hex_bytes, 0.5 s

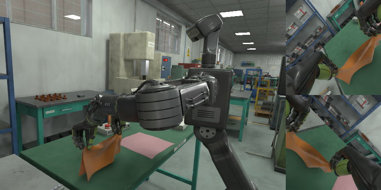R -107 331 860, -4 100 2, -92 -4 38, 0, tips 16 44 122, 21 58 125, 4 57 124, -12 53 122, -27 55 109. L -209 330 698, -5 100 3, 75 6 -66, 0, tips 16 -38 126, 22 -51 126, 4 -53 126, -12 -47 122, -28 -49 109. Base. Camera 472, 1 16 99, 100 -5 0

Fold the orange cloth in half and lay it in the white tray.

7F58057A07E97F27FEFE68008008008008008008008008008008008008008008008028027A5800800800FFF800800800800800800800800800800800800800800800800800800
